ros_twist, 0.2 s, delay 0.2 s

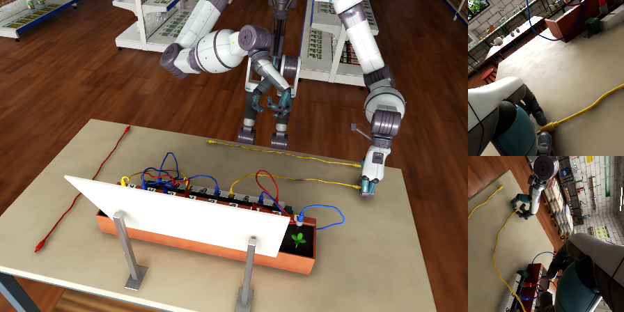R 687 44 249, 62 -16 -77, 25 97 0, 12, tips 24 35 133, 26 81 135, 9 54 93. L 695 415 -1, 0 0 -100, -100 2 0, 3, tips 24 -41 133, 27 -75 135, 9 -54 93. Base. Camera 1589 101 861, -74 -13 -66, -21 98 4

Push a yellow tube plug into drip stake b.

right_twist: {linear: {x: 0.000, y: 0.000, z: 0.000}, angular: {x: 0.00, y: 0.00, z: 0.00}}
right_gripper: {position: 0.012}
right_thumb: {thumb_x: 0.000, thumb_y: 0.000, thumb_z: 0.000}
right_index: {index_x: 0.000, index_y: 0.000, index_z: 0.000}
right_middle: {middle_x: 0.000, middle_y: 0.000, middle_z: 0.000}
left_twist: {linear: {x: 0.000, y: 0.000, z: 0.000}, angular: {x: 0.00, y: 0.00, z: 0.00}}
left_gripper: {position: 0.000}
left_thumb: {thumb_x: 0.000, thumb_y: 0.009, thumb_z: -0.004}
left_index: {index_x: 0.002, index_y: 0.001, index_z: -0.003}
left_middle: {middle_x: 0.000, middle_y: 0.000, middle_z: 0.000}
cmd_vel: {linear: {x: 0.000, y: 0.000}, angular: {z: 0.00}}
